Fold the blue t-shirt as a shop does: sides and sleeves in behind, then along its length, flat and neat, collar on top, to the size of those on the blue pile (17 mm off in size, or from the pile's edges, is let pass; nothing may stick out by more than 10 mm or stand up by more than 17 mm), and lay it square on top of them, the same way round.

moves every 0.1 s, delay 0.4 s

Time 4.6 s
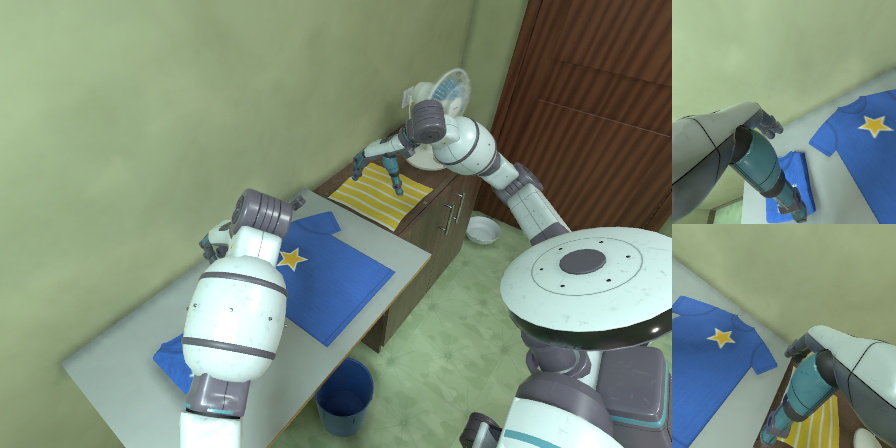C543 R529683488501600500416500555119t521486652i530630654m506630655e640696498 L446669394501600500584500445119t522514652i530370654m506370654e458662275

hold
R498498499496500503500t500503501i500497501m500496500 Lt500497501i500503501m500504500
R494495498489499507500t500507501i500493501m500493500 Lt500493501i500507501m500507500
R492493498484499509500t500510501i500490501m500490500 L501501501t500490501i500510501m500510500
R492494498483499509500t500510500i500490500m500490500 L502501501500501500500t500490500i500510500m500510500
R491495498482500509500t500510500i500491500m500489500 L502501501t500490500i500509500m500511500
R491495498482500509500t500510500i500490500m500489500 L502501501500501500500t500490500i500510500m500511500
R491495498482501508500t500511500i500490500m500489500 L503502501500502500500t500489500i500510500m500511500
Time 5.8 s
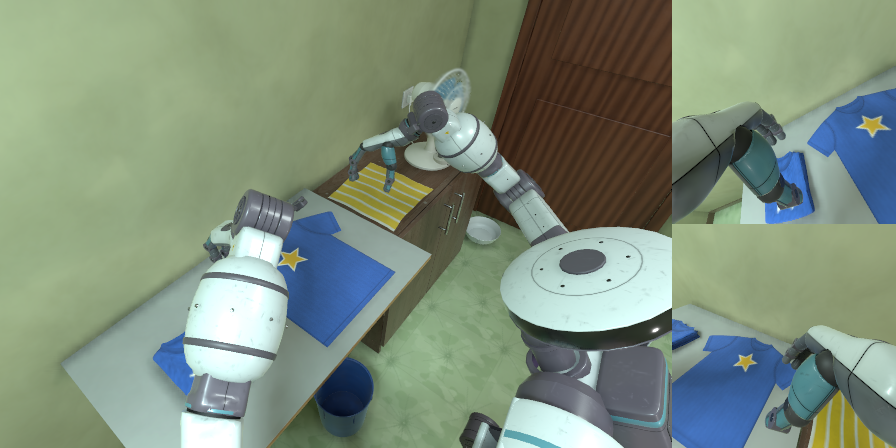C543 R523679484482592465415503553085t521505653i530610655m506611654e643702497 L447670395500600500583500444085t522495653i530390655m506389654e458662275

R492499499481503505500t500508500i500495500m500495500 L504503502500503500500t500492500i500505500m500505500
R492499498481503505500t500502500i500496500m500496500 L504503502500503500500t500498500i500504500m500504500
R492500498482503505500t500502500 L505503502500503500500t500498500
R492500499482503504500i500495499 L506503502500503500500i500504499
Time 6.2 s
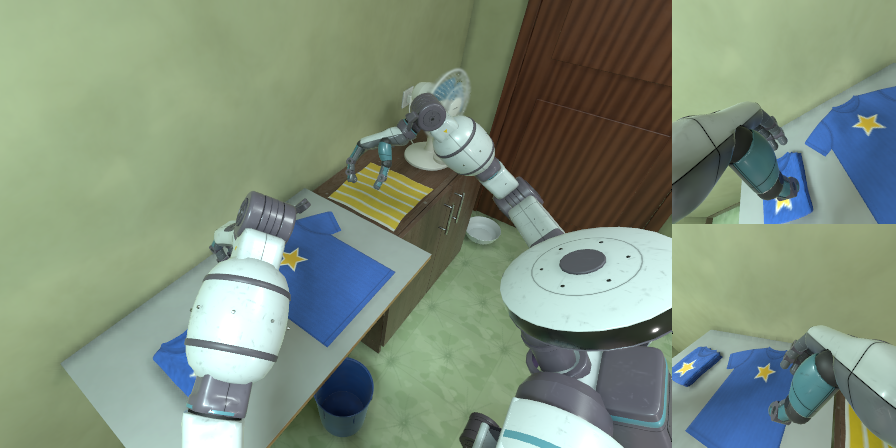C543 R519677483472577443416509554058t521518653i530597655m506597655e644707496 L448671395500600500581500442058t522482653i530403655m506403655e458663275

R492500499481503504500t501510498i500492498m500496499 L506503502500503500500t500490498i500508498m500504499
R491500498480504504500t500501500i500499500m500499500 L506503503500503499500t500499500i500501500m500501500
R491501498481504503500i500503500m500501500 L506503503500503499500i500497500m500499500
R492502498481504502500i500505501 L506504503500504500500i500495501
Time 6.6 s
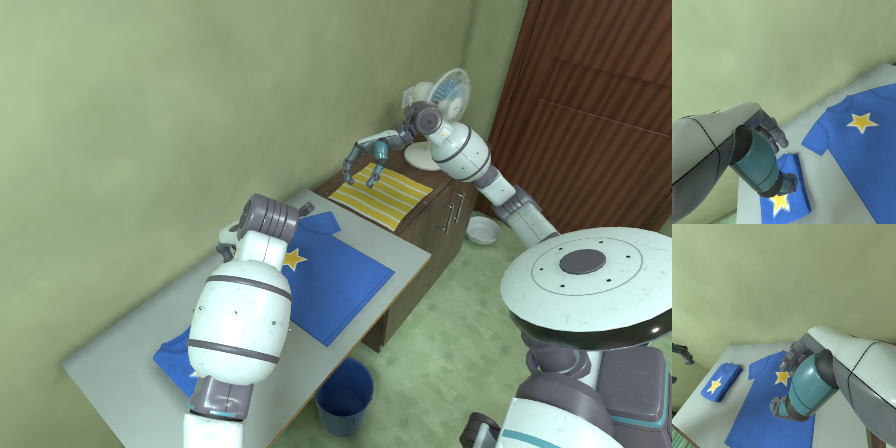C543 R515676481464557426417518553048t521523653i530592655m506591654e644714494 L450672396500600500578500438048t522477653i530409655m506409654e458664275

R493502498481504502500 L506504503500504500500
R492502498481504502500 L506504503500504500500
R492502498481504502500 L507504503500504500500
R492503497481504502500 L507505503500504500500
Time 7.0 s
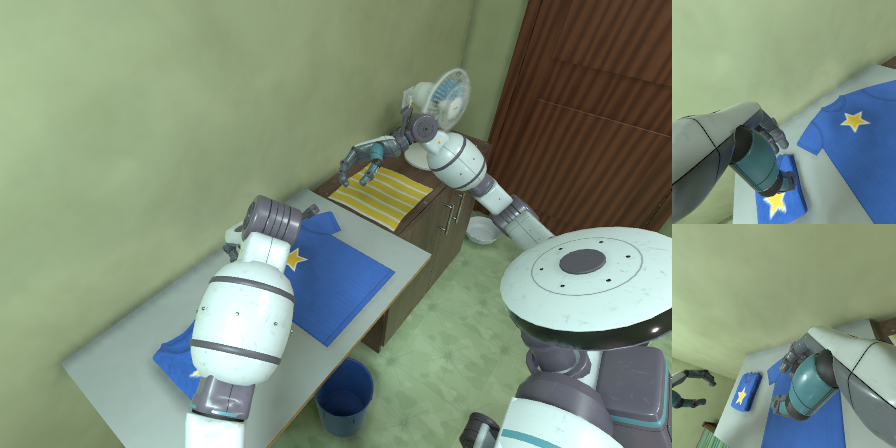C543 R511675480458532415419529551044t522526653i530590654m506591654e643722491 L453673398501600500575500434044t522474653i530410654m506410654e458665275

R492503497481505501500 L507505503500504500500
R493503498481505500500 L507504503500504500500
R493503497481504500500 L508504503500504500500
R492503497481504500500 L508505504500505500500
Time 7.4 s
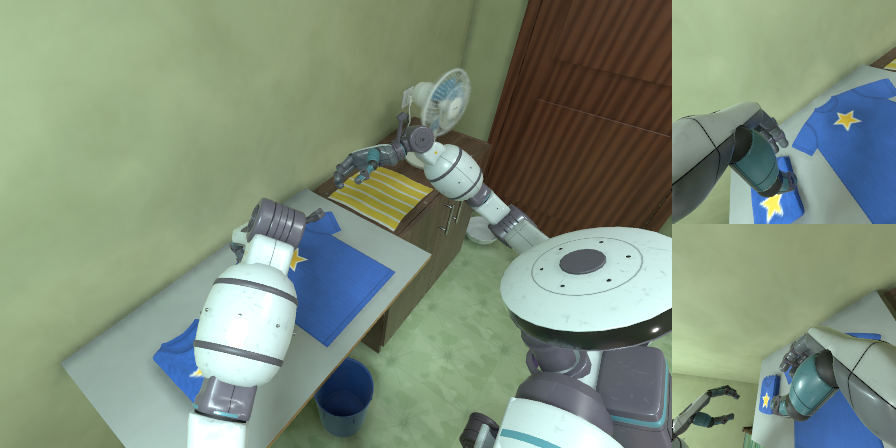C543 R507674479452506413421540546046t521525653i530592655m506591654e643730488 L456675399500600500571500430046t522475653i530408655m506409654e458666275

R492503498481505500500 L508506504500505499500
R492504498481505499500 L508505504500505499500e500500499
R493504497481505499500 L508505504500505500500
R493504497481505499500 L508505503500505500500
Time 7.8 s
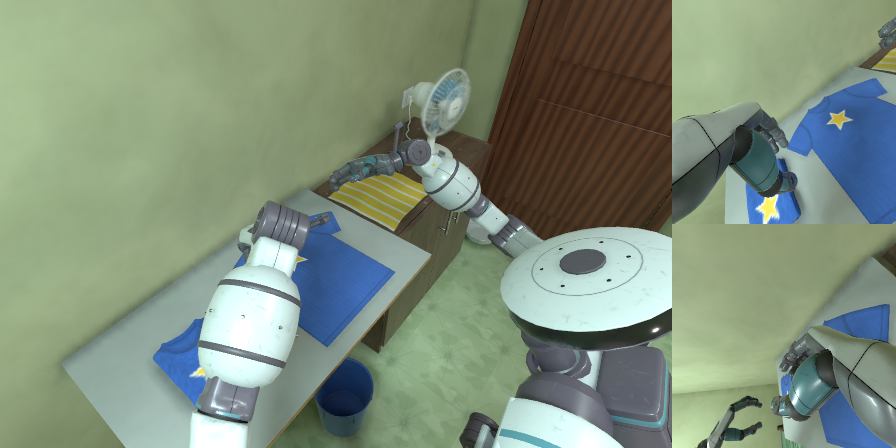C543 R504675478446482418424552539046t521525653i530592655m506591654e644737484 L459677400500600500567500425046t522475653i530408655m506409654e457667276

R493504497481505499500e503513491 L509505504500505500500
R493504497481505498500e503510493 L508505504500505500500
R493505497481505497500 L509506504500505500500
R493504497481505497500 L509506504501505500500
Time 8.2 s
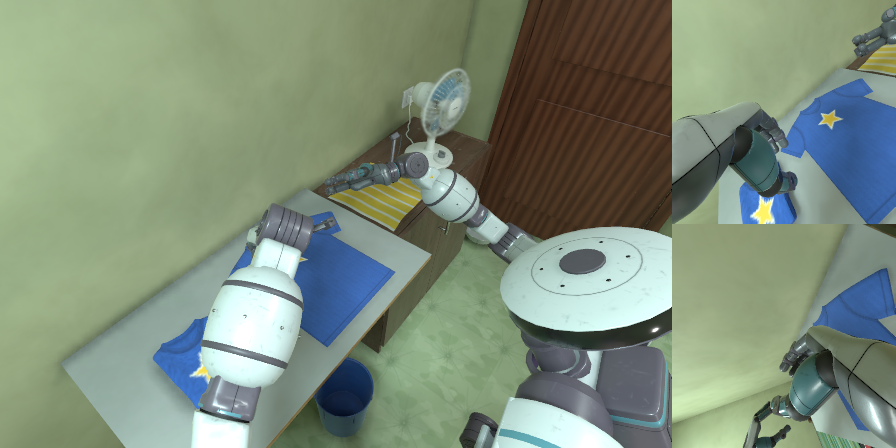C543 R500675477440461430427562528046t521525653i530592655m506591654e645743480 L462679402500600500561500421046t522475653i530408655m506409654e457668276

R493504497481506497500 L510505504501505500500
R493504497482506497500 L509505504500505499500
R493504498482505497500 L509506504500506499500
R493505497482505496500 L509506504500506500500
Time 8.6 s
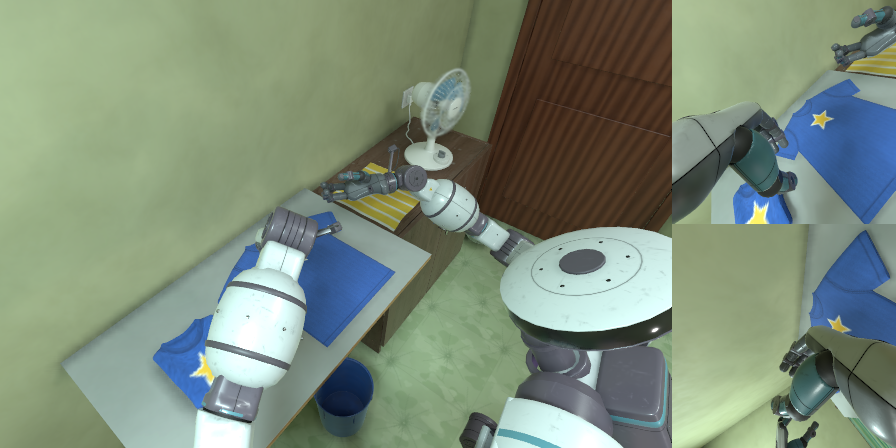C543 R497676477434446448430570515046t521525653i530592655m506591654e646747477 L466682404500600500555500416046t522475653i530408655m506409654e457670277

R492505498482506496500e500499500 L510506505500506500500
R493504497482506496500e494505497 L510506505500506500500
R493505498481505495500 L510506504500505500500
R493505498481505494500 L510506504500505500500
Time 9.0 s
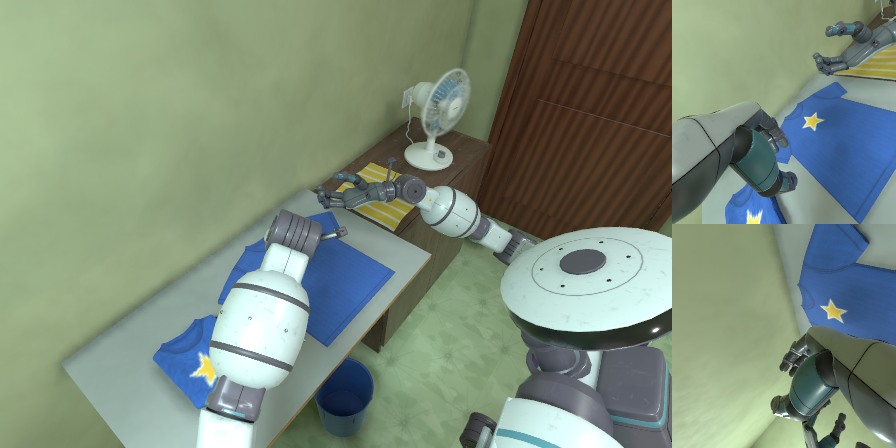C543 R494678477428437470434575500046t521525653i530592655m506591654e649747477 L470684405500600500548500412046t522475653i530408655m506409654e457672278

R492504499482506494500 L510506505500506500500
R492505499482507495500 L510507505500506499500
R492505500482507494500 L509506504500506499500
R492506499482506494500 L509506504500506500500
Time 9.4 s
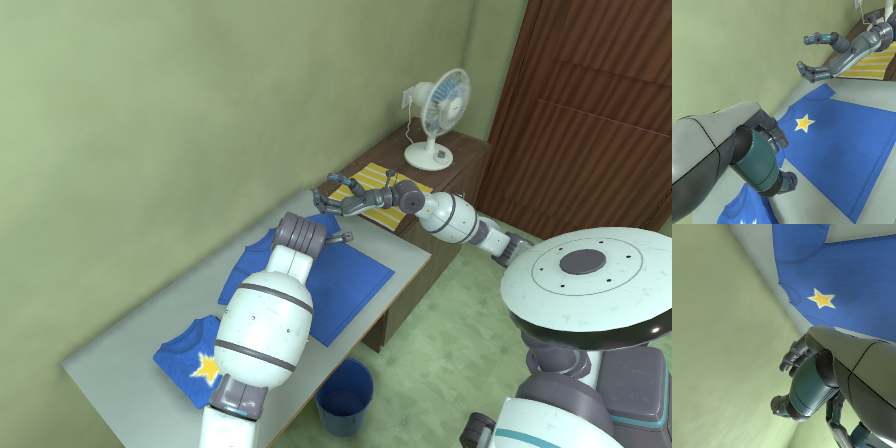C543 R490680477423437493438577485046t521525653i530592655m506591654e647749476 L474687407500600500540500408046t522475653i530409655m506409654e457673279

R493505499482506494500 L510506505500506500500
R493506500482507493500 L511506505500506500500
R492505500483507493500 L511506505500506500500
R491506500483507492500 L510507505500506500500
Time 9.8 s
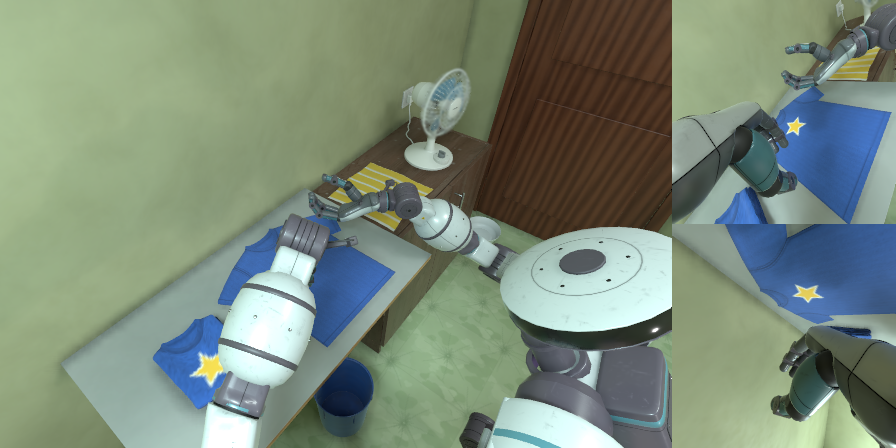C543 R487682478418445516443576470046t521525653i530592655m506591654e637757470 L479689409500600500532500405046t522475653i530408655m506409654e456675281

R491506500483507492500 L510507504500506500500e500501503
R492506501483507492500 L511506504501506500500
R492506501483507492500 L511505505501507500500
R492507501484507491500 L510507505500506499500
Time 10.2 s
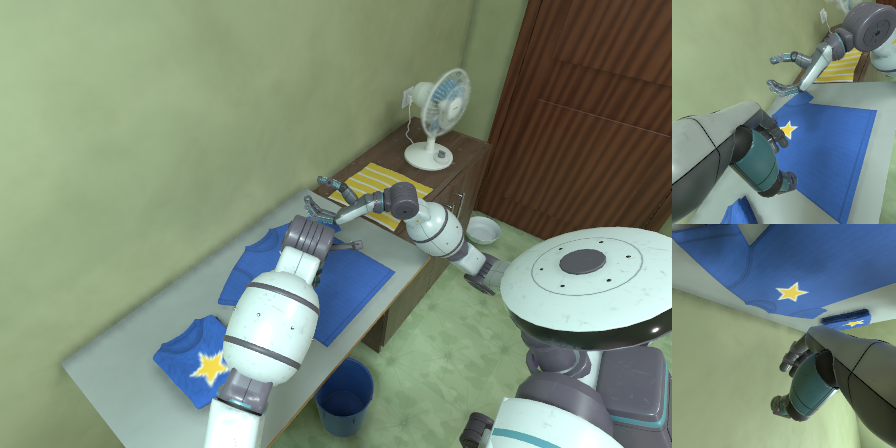C543 R484685478416459537446572457046t521525653i530592655m506591654e624762465 L483692411500600500523500403046t522475653i530408655m506409654e456677283

R491506502484507490500 L510507505500506499500
R499502501500500500500 L496499499500498500500
hold
hold
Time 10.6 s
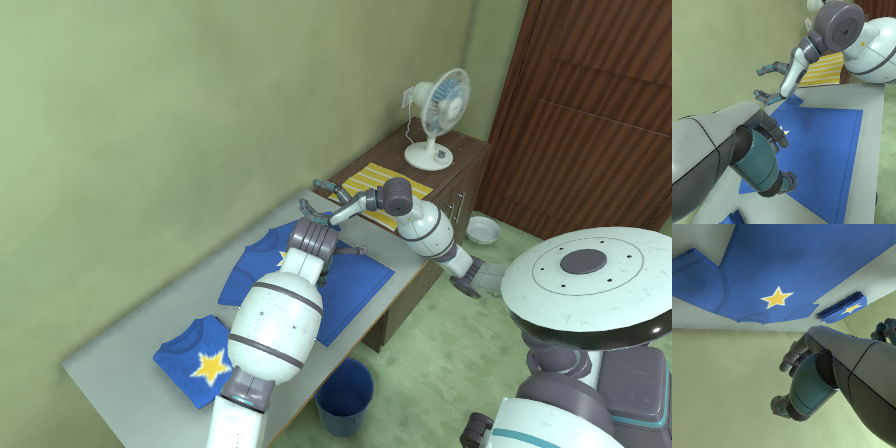C543 R481688479417478552449567446046t521525653i530592655m506591654e611762462 L488694413500600500514500401046t522475653i530409655m506409654e456679285

R499502501
hold
Re505495506
R499501501e515485518
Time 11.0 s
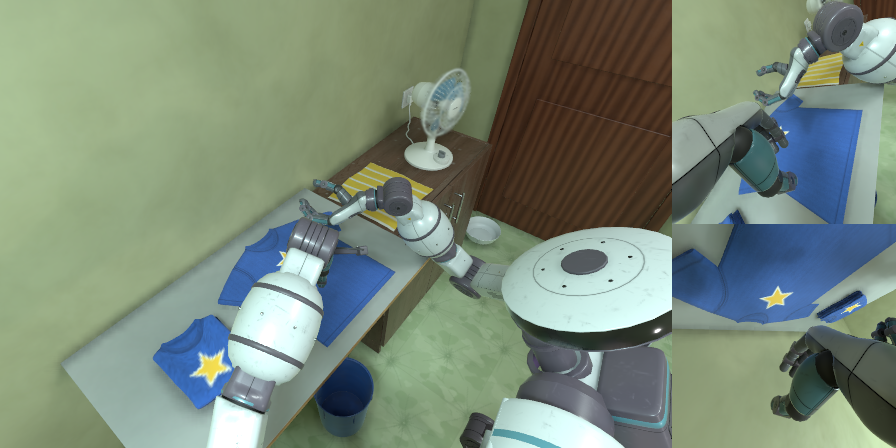C543 R481688479417478551449567446046t521525653i530592655m506591654e611762462 L488694413500600500515500401046t522475653i530409655m506409654e456679285

R500499501500500500500e523476528
Re526472530
R501499499e526470529
Re525468527 L499500500
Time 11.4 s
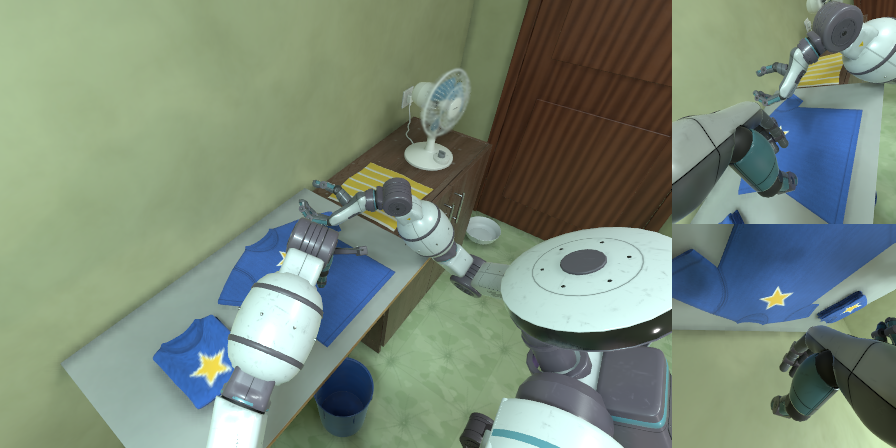C543 R480689479417478552449567446046t521525653i530592655m506591654e612762463 L487695413500600500515500401046t522475653i530408655m506409654e456679285

R499500500e523467525
Re521466524
Re520466522
R501500499e519465520
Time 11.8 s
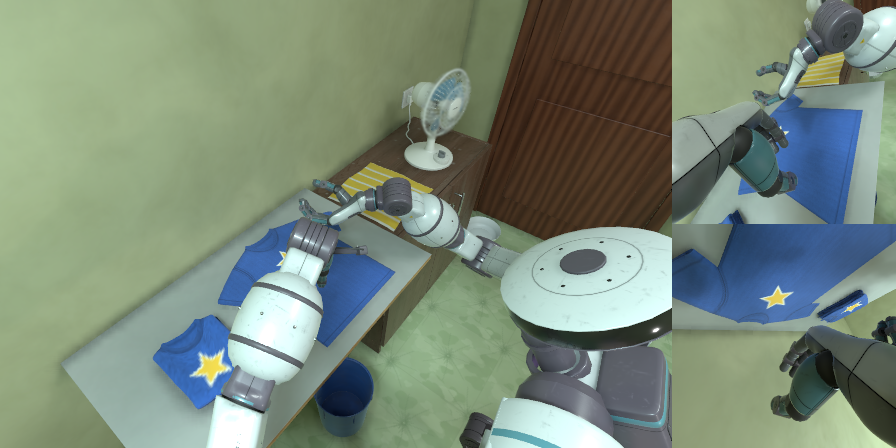C543 R481689479418478552448566446046t521525653i530592655m506591654e621751474 L487694413500600500515500401046t522475653i530409655m506409654e456679285

R500499499e517465518
Re515466517
R500500500e513467515
R500500500e512468513
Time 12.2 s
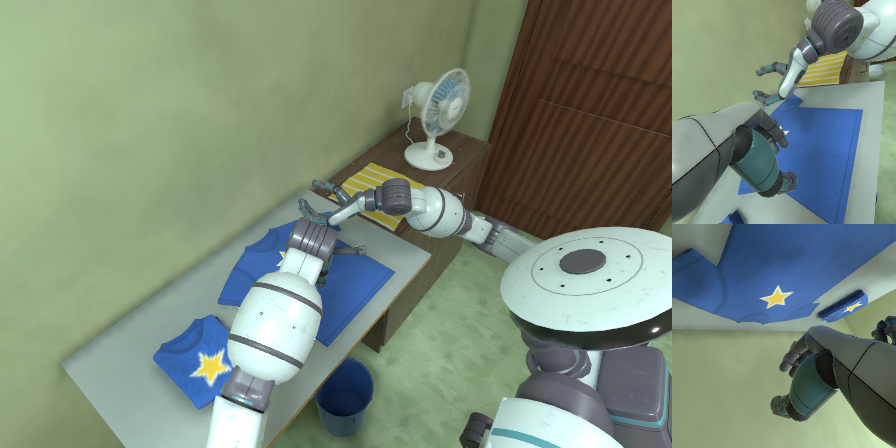C543 R480689480418478552448566446046t521525653i530592655m506591654e630738484 L487695413500600500515500401046t522475653i530408655m506409654e456679285

Re511468511
Re510469510
Re509470509
R500500499e507472508
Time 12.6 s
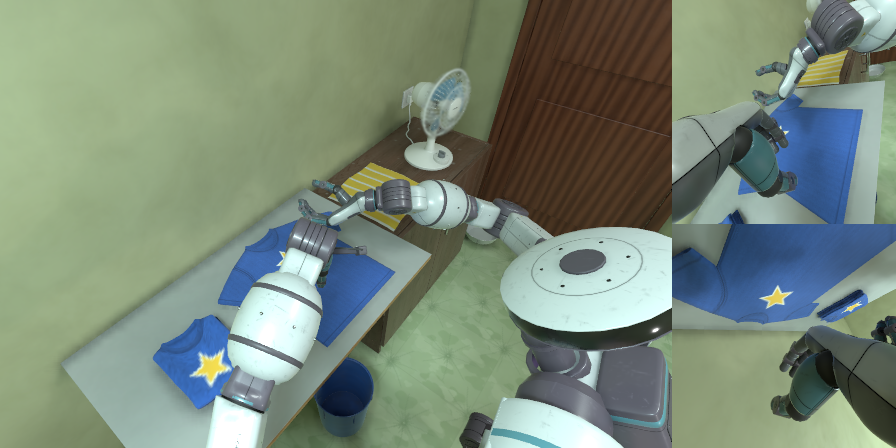C543 R481689479418478552448566446046t521525653i530592655m506591654e636724490 L487695413500600500515500401046t522475653i530408655m506409654e456679285

Re506473507
Re506473506
Re505475505
Re504476504
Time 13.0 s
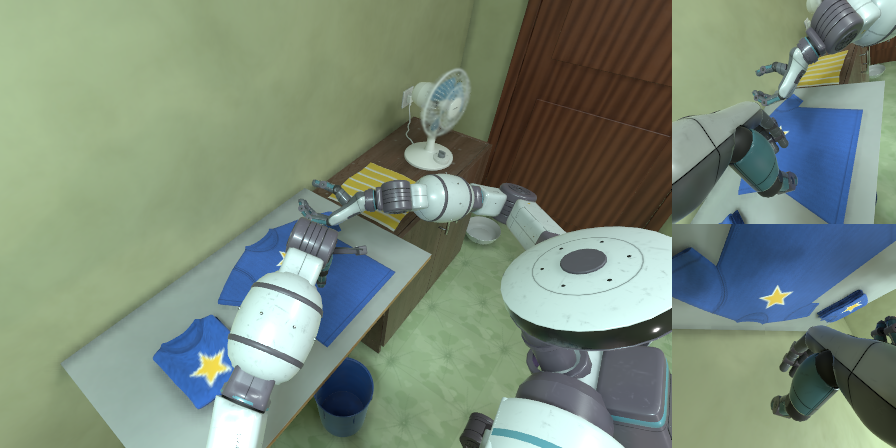C543 R481689480418478552448566446046t521525653i530592655m506591654e640712495 L487695413500600500515500401046t522475653i530408655m506409654e456679285

R499500500e504477504
Re502477503
Re504478503
hold
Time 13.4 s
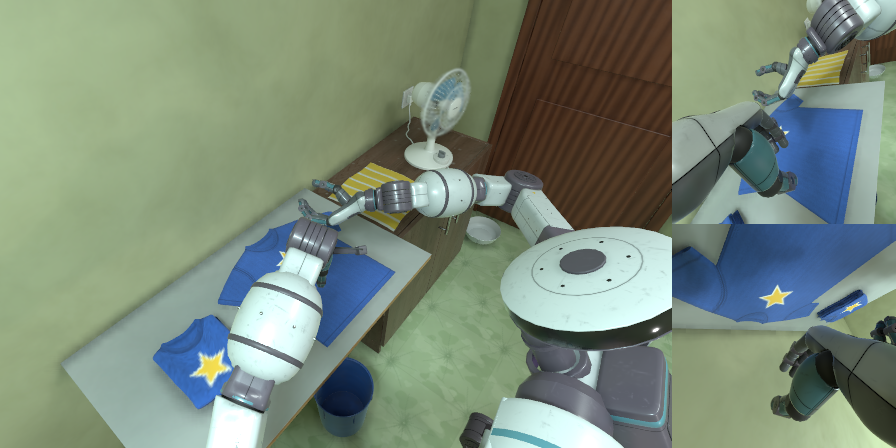C543 R481689480418478552448566446046t521525653i530592655m506591654e642701497 L487695413500600500515500401046t522475653i530408655m506409654e456679285

R500500499
hold
hold
R497500502498501498500 L505502503500502500500
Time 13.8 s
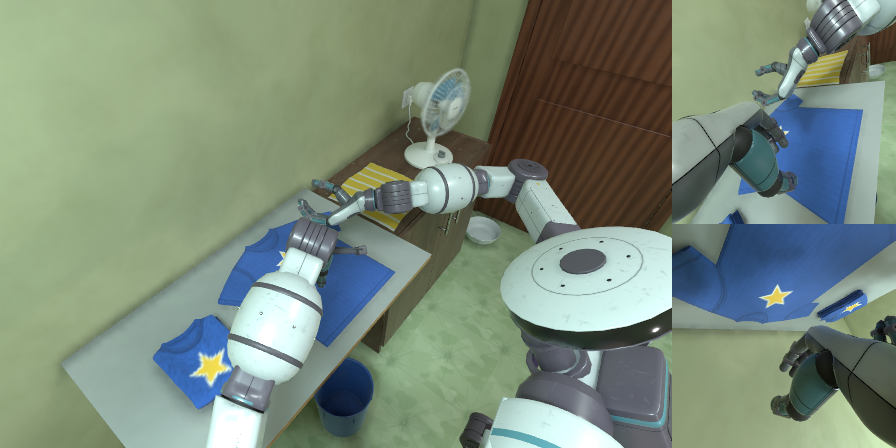C543 R481688480417478552448566446046t521525653i530592655m506591654e644692498 L487695413500600500515500401046t522475653i530408655m506409654e456679285

R495501503495502496500 L510504506500503500500
R493501504493503495500 L513506509500504500500
R492502505492503495500e487492501 L513506510500504500500
R491502506491503494500 L514507510500505500500
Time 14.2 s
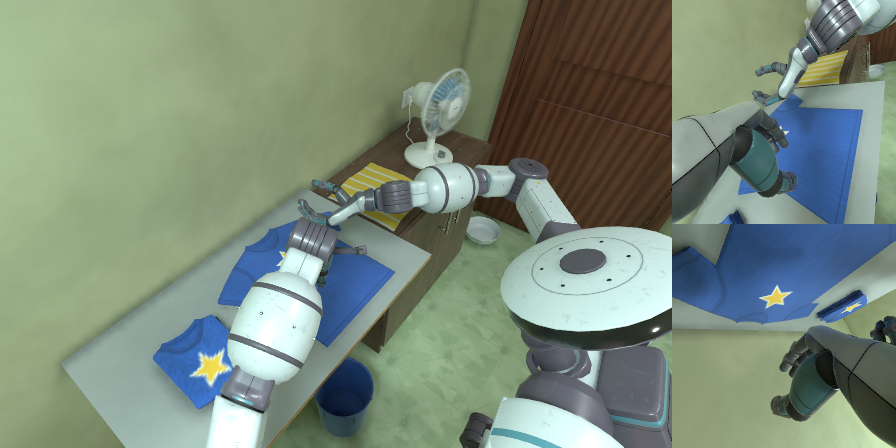C543 R481689480417479552449566446046t521525653i530592655m506591654e644691498 L487695413500600500514500401046t522475653i530409655m506409654e456679285

R491502505490504493500 L516507510500505500500
R490503505489504493500 L516508510500506500500
R490504506489504492500 L516508511500506500500e500501512
R489505507488505492500 L517509512500506500500e500503513
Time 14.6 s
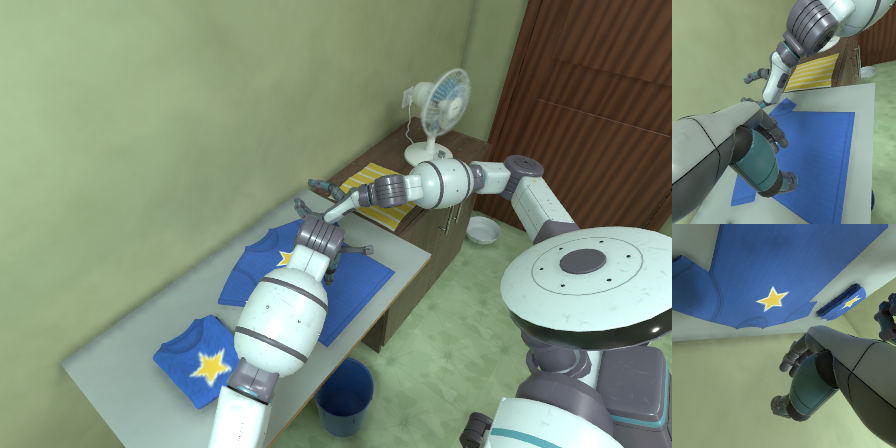C543 R478690482419490557451564441046t521525653i530592655m506591654e639689499 L493697417500600500508500400046t522475653i530408655m506409654e456680289

R489505508488505492500 L517509512500506500500e500505513
R489506507488505492500 L517510511500507499500
R489506507487505491500 L517510511500507500500
R489507507486505491500 L517511511500507500500
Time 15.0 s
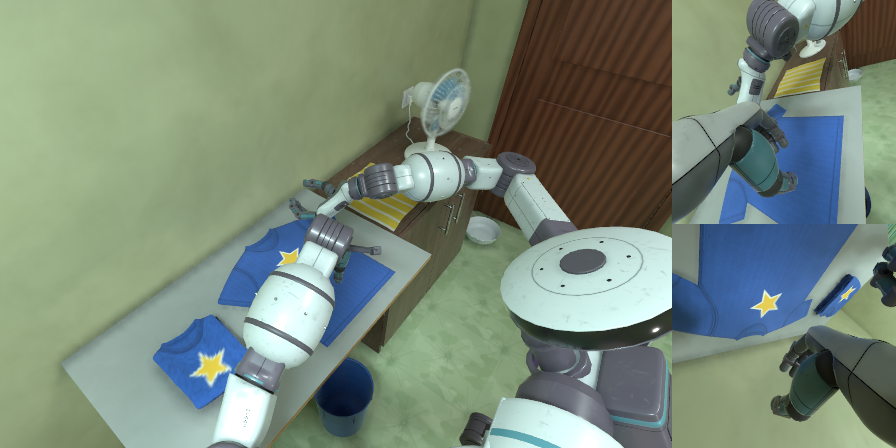C543 R473692485422508562454559434046t521525653i530592655m506591654e632686499 L500700422499600500500500400046t522475653i530409655m506409654e456682295

R489508508487506491500e479492498 L517512511501507500500
R489509508487506490500 L516512511501507500500
R488509507486506490500 L515511510500508499500
R489510507485506491500 L514512510500508499500
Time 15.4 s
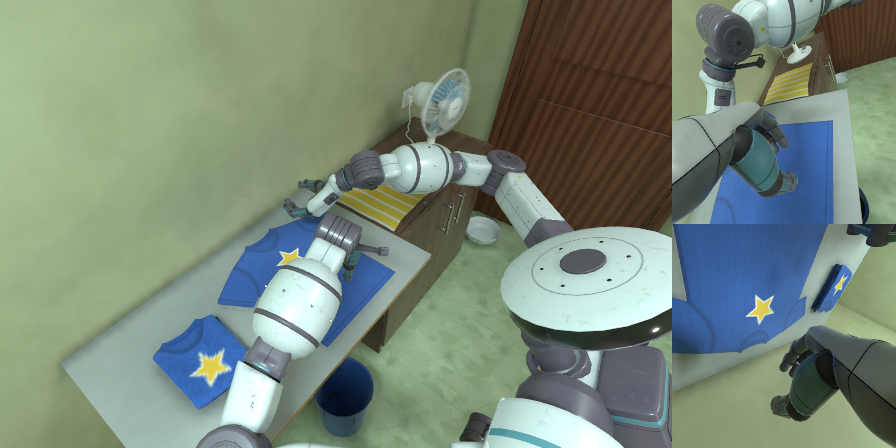C543 R469696488429529564455551427046t521525653i530592655m506591654e624684499 L507705426499600500490500401046t522475653i530409655m506409654e456684302

R489511507486505491500 L514513510500507500500
R490512508486505490500 L514513509500507500500
R490513508486506490500 L512512508500508500500
R490514507486506491500 L511513508500508500500
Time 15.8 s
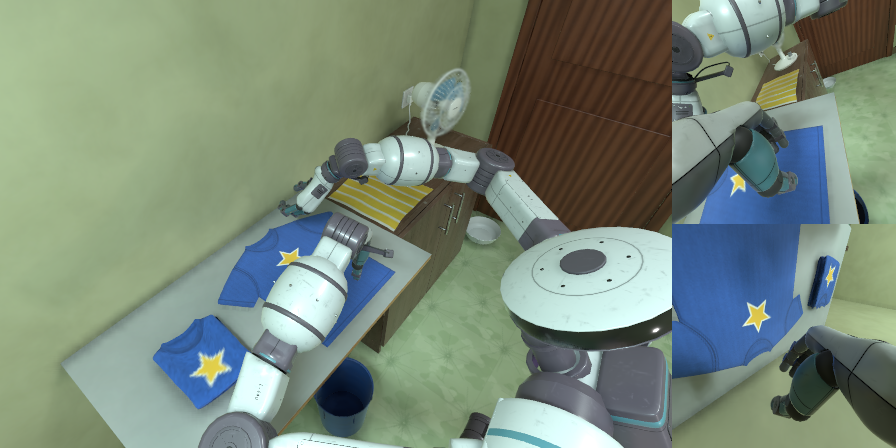C543 R465701491440551562455542421046t521525653i530592655m506591654e614682498 L514710431500600500479500402046t522475653i530409655m506409654e457688308

R490515507486506491500 L511513507500507500500e503507510
R491515507486506491500 L510513507501507500500e502507506
R492515506487505491500 L509513506501507499500
R492516506487505491500 L508513505500507499500
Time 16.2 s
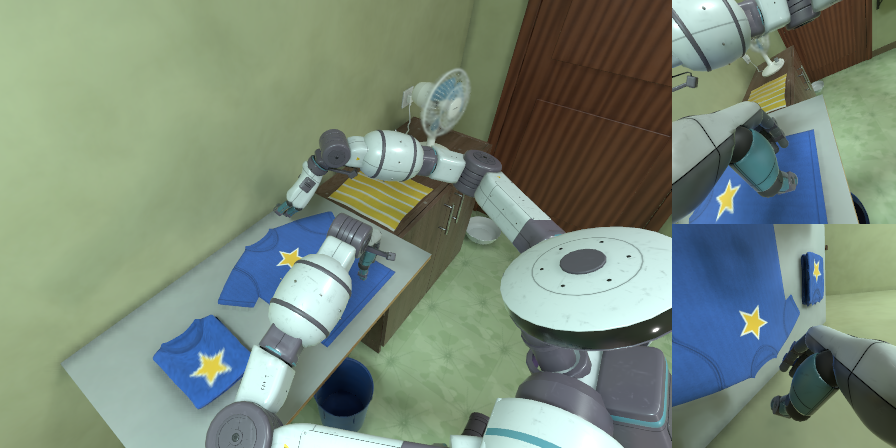C543 R461707494454571553453531417046t521525653i530592655m506591654e604682496 L520715435499600500468500405046t522475653i530409655m506409654e459691313

R492516506488506491500 L507512505500507500500
R493517506488505491500 L506512504500507500500
R494517505488505492500 L506512504500507500500
R494517505489505492500 L505512503500506500500
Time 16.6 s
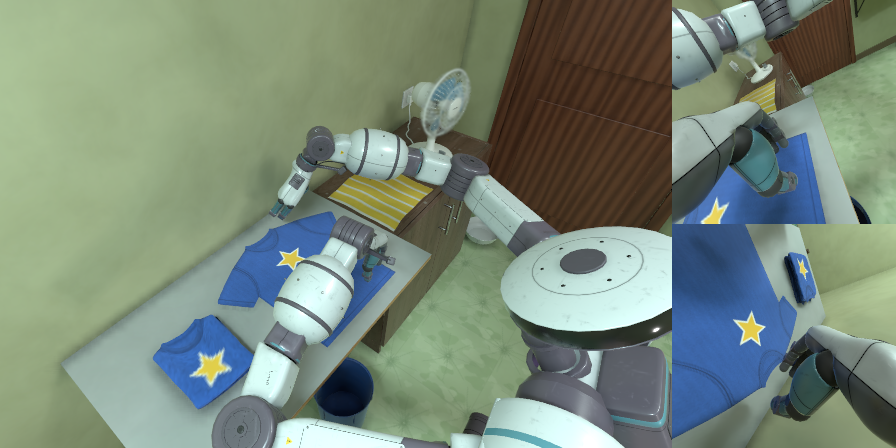C543 R458714497468586540450520416046t521525653i530592655m506591654e595683493 L524721437500600500458500409046t522475653i530409655m506409654e460695317

R494517505490505492500 L504511503500506500500
R495516504490504493500 L503511502500506500500
R495515504490504494500 L502510502500505500500
R496515505491504494500 L502510501500505500500
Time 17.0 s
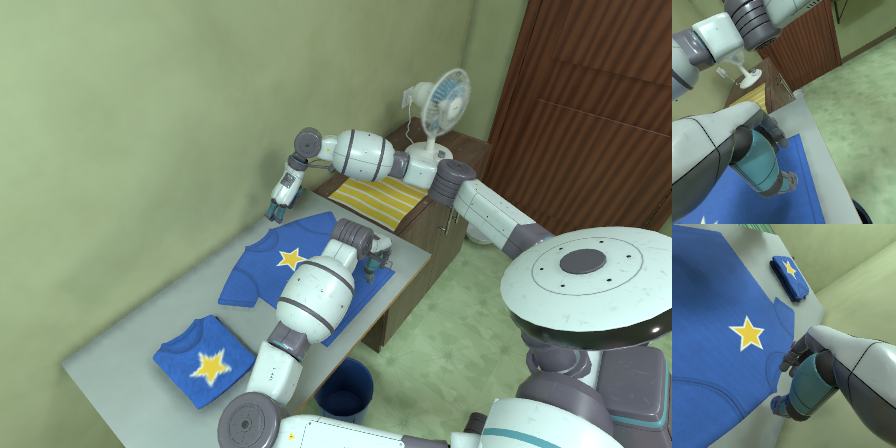C543 R456722498482595525445511417046t521525653i530592655m506591654e585685489 L527726439500600500449500414046t522475653i530409655m506409654e461698320

R496514504492504494500 L502509501500505500500
R497513503493503495500 L501508501500504500500
R498511502495502496500 L501506500500503500500
R499507501497502497500 L501504500
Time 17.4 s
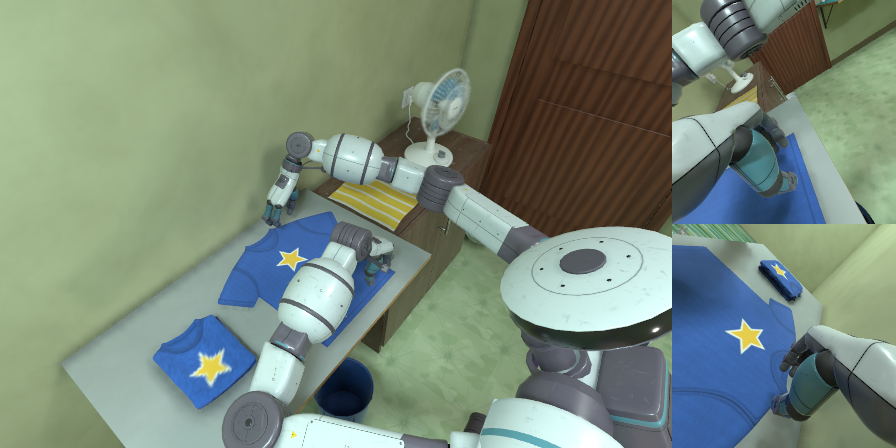C543 R454728500492599510441504419046t521525653i530592655m506591654e576687484 L528731440500600500442500419046t522475653i530409655m506409654e462702322

hold
hold
hold
hold
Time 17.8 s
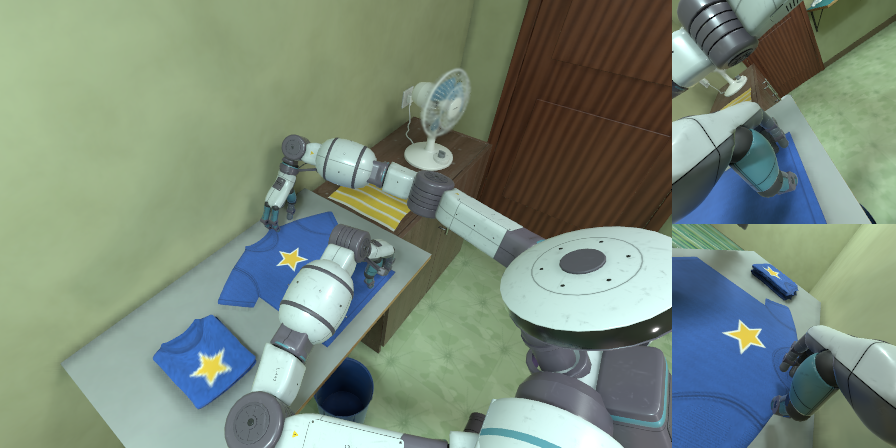C543 R454734500500600500438500422046t521525653i530592655m506591654e568688479 L528734440500600500437500422046t522475653i530409655m506409654e463704323

R499500500
R501502500 L499501500
R503505500 L498504501
R506507501 L498506502
R506508501 L498507503
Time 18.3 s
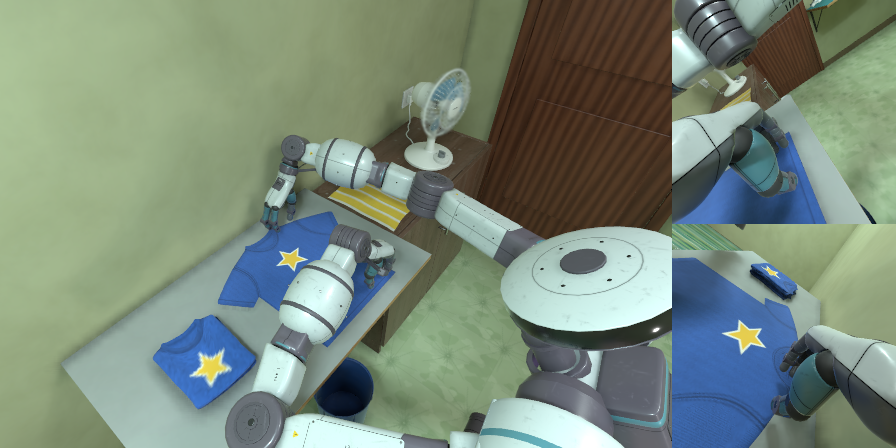C543 R454734501500600500437500422046t521525653i530592655m506591654e567688479 L528734440500600500437500422046t522475653i530409655m506409654e463704323

R505507501 L498506502
R502505501 L499504501
R500503500 L499503500
R499503500 L500503500
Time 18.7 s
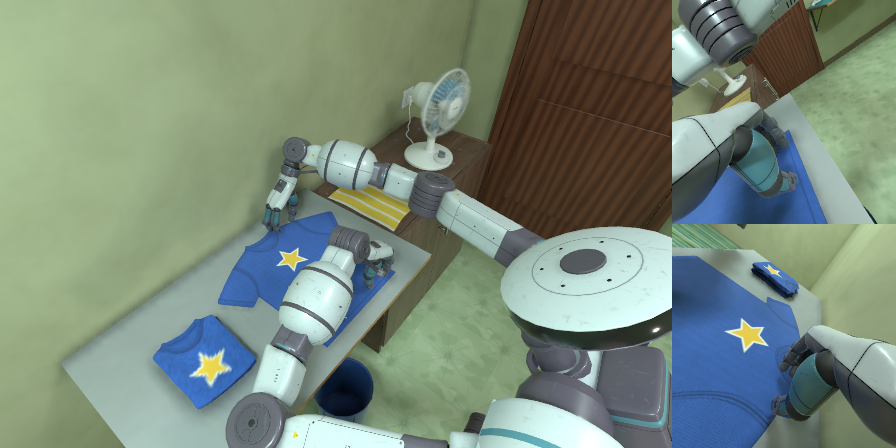C543 R455736501500600501437501422046t521525653i530592655m506591654e569689480 L528736441500600500437500422046t522475653i530409655m506409654e463705323

R500504500 L500504500
R500504500 L500503500
R500504500 L500503500
R500503500 L500504500
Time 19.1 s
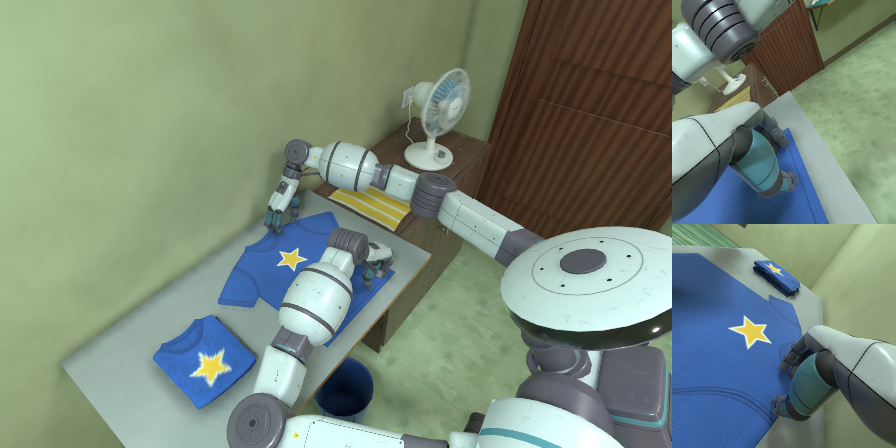C543 R456738501500600500437500422046t521525653i530592655m506591654e570690480 L527737441500600500437500422046t522475653i530409655m506409654e464706323

R500504500
R500504500
R500504500
R500505501 Li501500500
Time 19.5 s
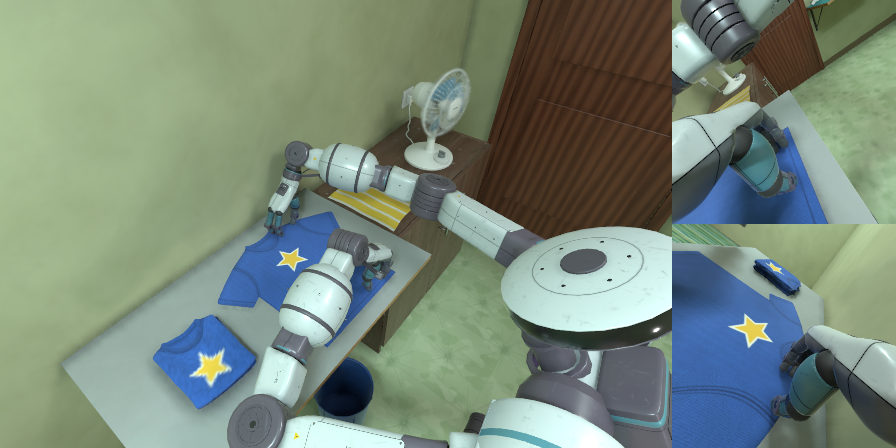C543 R456740501500600500437500422046t521525653i530592655m506591654e570691480 L527738441500600500437500422046t522475653i530409655m506409654e464707322

L500503500t499500500
hold
Ri500499500
L500504500
hold
Lt500499500m499500501
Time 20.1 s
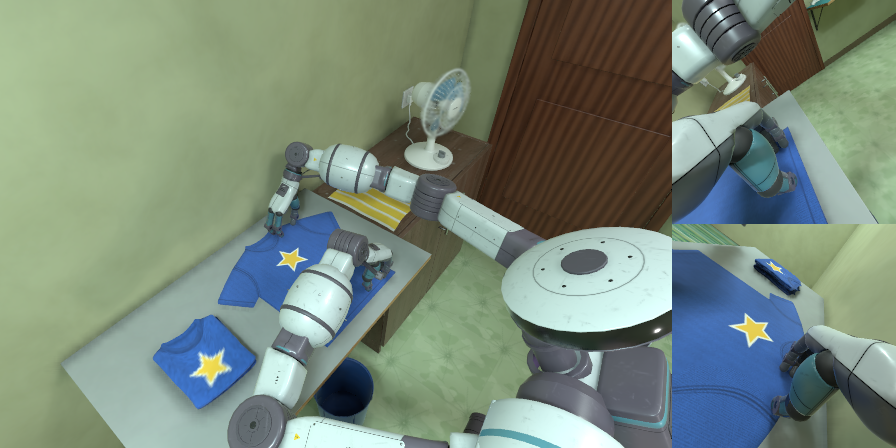C543 R456740501500600500437500422046t521525653i530591655m506591654e570692480 L527738441500600500438500422046t521475653i530409654m506409654e464707322

Rm500500501 Lt501499500
hold
Lm500499500
hold
Rt500502500i500498500m500498500 Lt501498500i500501500m500502500
Rt500505500i500495500m500495500 Lt501495500i500504500m500505500
Ri500495500m500494500 Lm500505500
Rt500505500i500495500m500495500 Lt500495500i500504500m500506500
Rt500505500i500495500m500495500 Lt500496500i500504500m500505500
Ri500494500m500495500 Lt500496500i500504500m500506500
Rt500505500i500494500m500495500 Lt500495500i500504500m500506500
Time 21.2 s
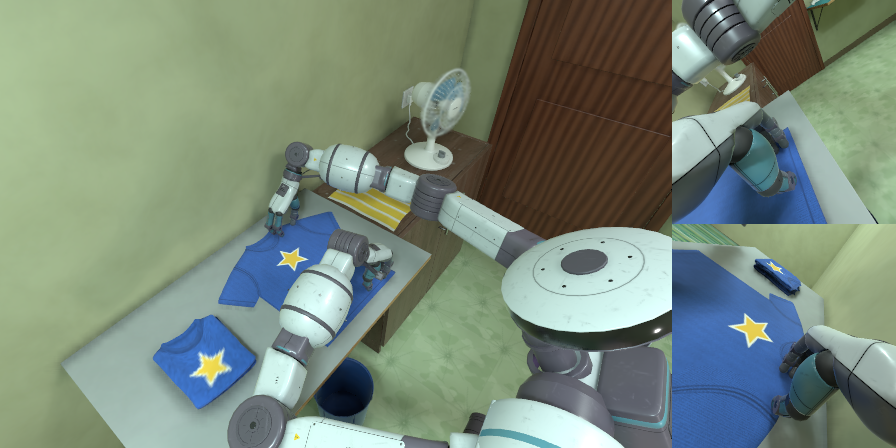C543 R456740501500600500437500422041t521527653i530588655m506588655e570692480 L527738441500600500438500422041t521473653i530411654m505412655e464707322

Rt500505500i500494500m500495500 L499503501t500495500i500504500m500506500
Rt500505500i500494500m500495500 Lt500495500i500504500m500506500
Rt500505500i500494500m500495500 L499504500t500495500i500504501m500506500
Rt500506500i500494500m500495500 L499504500t500495500i500504501m500506500
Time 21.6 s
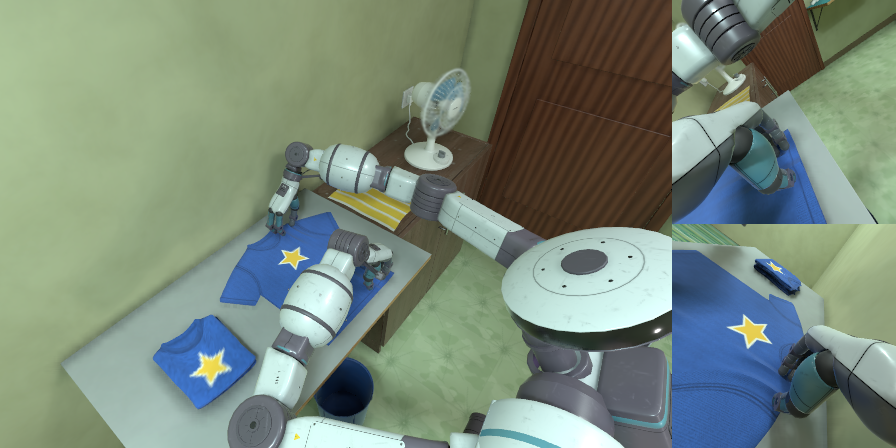C543 R456740501500600500437500422031t521531653i530582655m506582655e570692480 L527738441500600500437500422032t521469653i530415654m506418655e464707322

Rt500506500i500493500m500495500 Lt501494500i500505500m500506500
Rt500506500i500493500m500495500 Lt501494499i500507499m500506499
R499505501t500506500i500492500m500495500 Lt500494500i500507500m500506500
Rt500507500i500492499m500494500 Lt500495500m500506500
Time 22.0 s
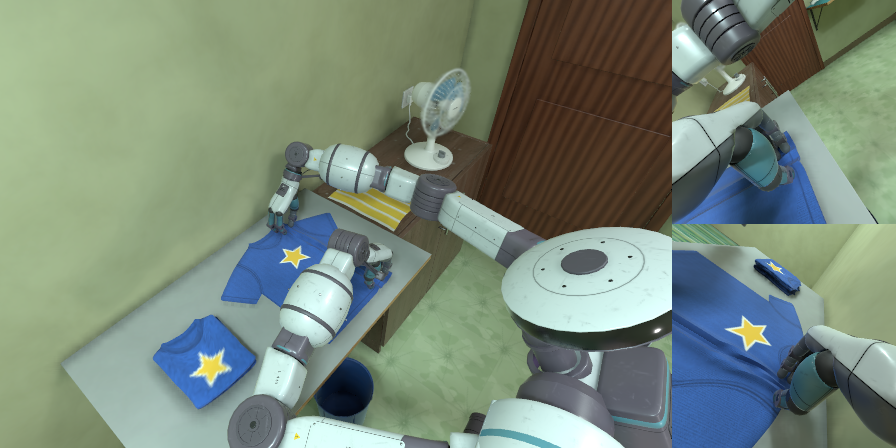C543 R456740501500600500437500422019t521536654i530576655m506575655e570691480 L527738441500600500437500422021t521464654i530420655m506425655e464707322

R500505501t500507499i500491498m500494499 Lt500495500i500505500m500506500
Rt500507499m500494499 L499504500t500494499i500507499m500506499
Rt500503499m500495500 Lt500494499m500505499
Rt500504499i500498499m500499500 Lt501494499i500505500
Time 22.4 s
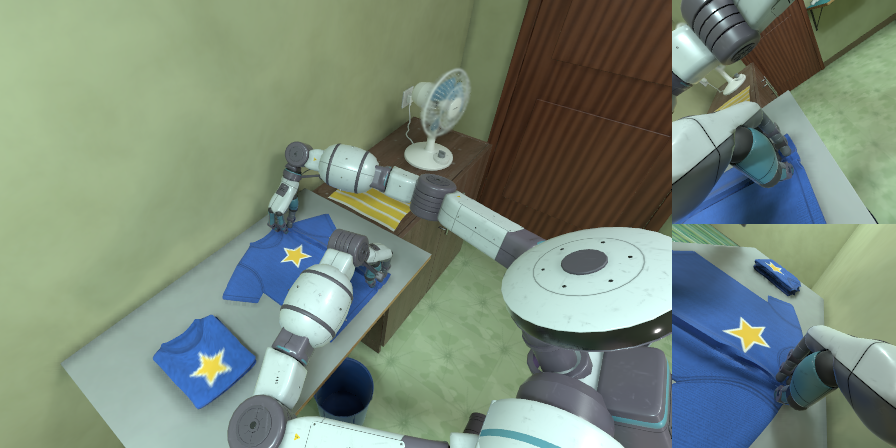C543 R456740500500600500437500422006t522542654i530568656m506569655e570691480 L527738441500600500437500422008t521458653i529428655m506432655e464707322

Rt501515496i500490497m500497498 Lt501498499i500505500m501501499
Rt502527491i499483493m501493496 Li500506499
Rt504535485i498477489m501490494 L499504501t501488497i500507497m501505498
Rt503535485i498477489m501489494 Lt503475492i500513494m500509496
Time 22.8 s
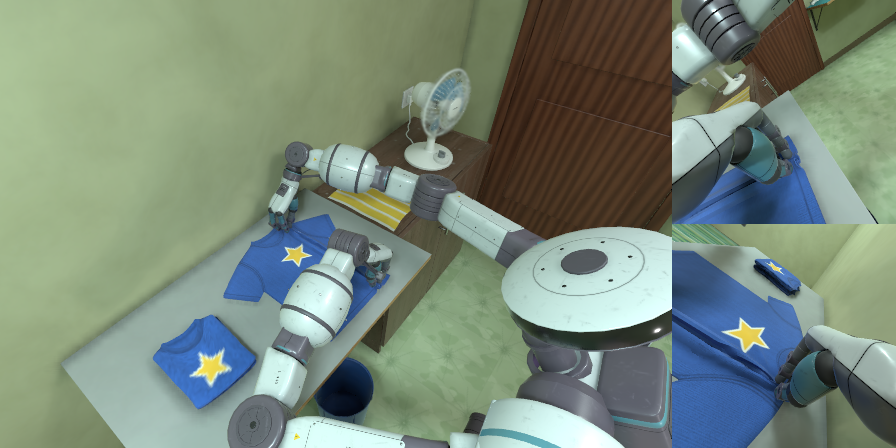C543 R456740501500600500437500422000t522544654i530564655m506564655e570691480 L527738441500600500437500422000t521455654i529434655m505437655e464707322

Lt504465486i499519490m501512494
hold
Rm500490495 Li498516492m501510495
Lt505474488
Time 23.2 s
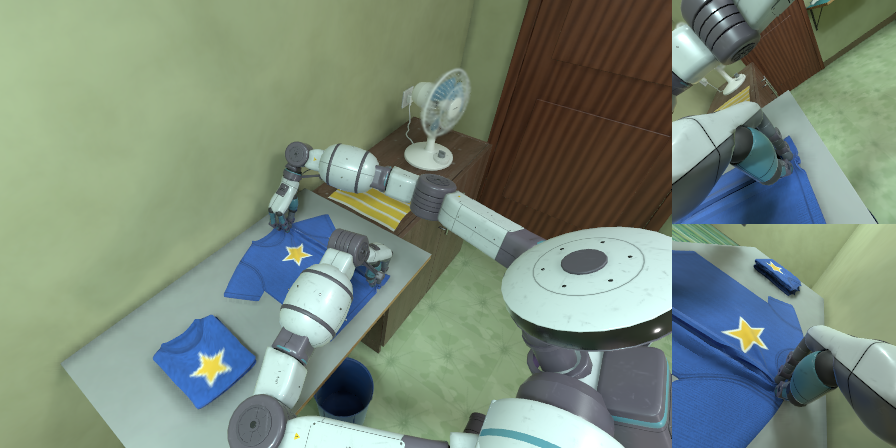C543 R456740501500600500437500422000t522546654i531563655m506563654e570691480 L527738441500600500437500422000t521455654i530437655m506438655e464707322

hold
hold
hold
hold
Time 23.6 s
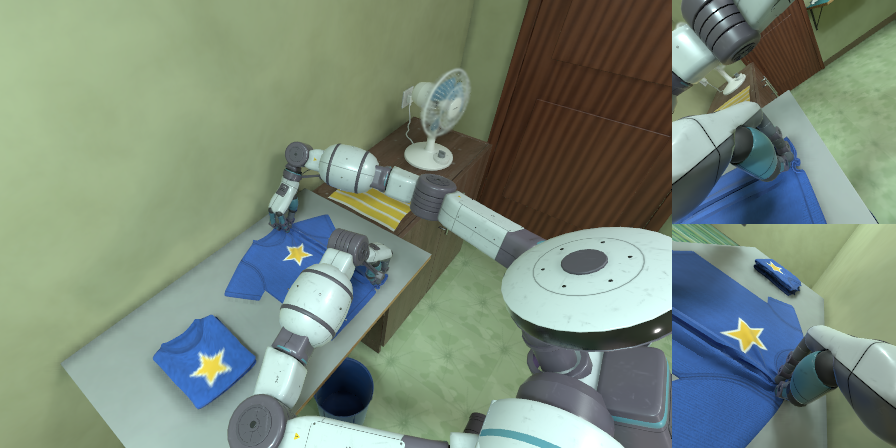C543 R456740501500600500437500422000t522546654i530563655m505563654e570691480 L527738441499600500437500422000t520447652i531440653m507440654e464707322

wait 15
R500503501 L499502500
R500501501 L499500500500501499500
R499498500499500500500 L499497499
R498495499 L499495498
R497492497 L498492497
R496490496 L497490496
R495488494 L496488494
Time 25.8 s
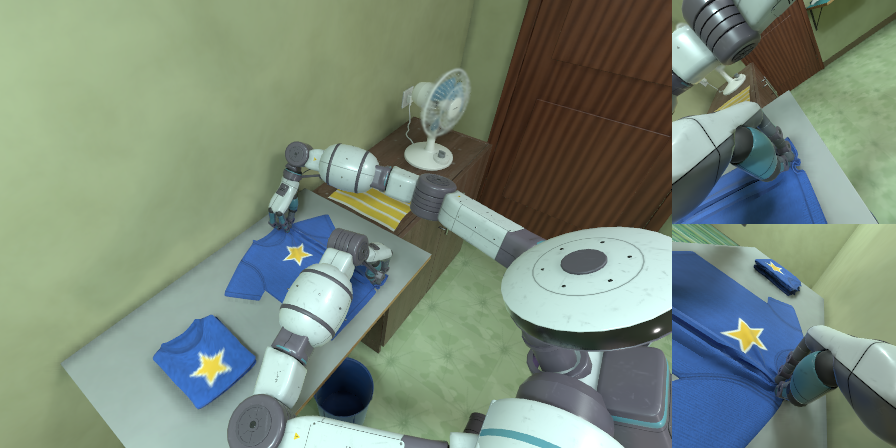C543 R456740501500600500437500422000t522546654i530563655m505562653e570691480 L527738441500600500437500422000t519447652i532440653m506440654e464707322

R494487493 L494488492
R493487491 L493487491
R492487490 L492486490
R491486489 L491486489
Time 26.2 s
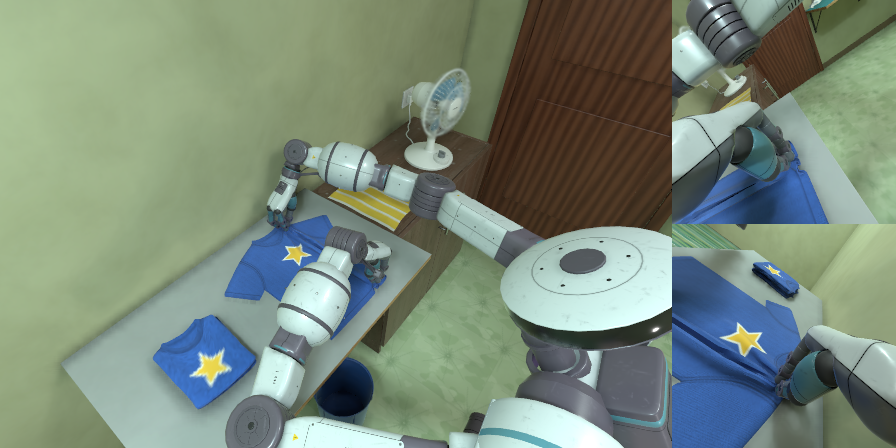C543 R455737500500600499437500422000t521548653i530563655m505560653e569690480 L526734440500600500437500423000t520447651i532440653m506441654e463706321

R491486489 L492486489
R492486490 L492487490t505478491i497513494m500505496
R493488491 L492488491m500504496
R495493494 L495493494t504483494i497510495m500502497
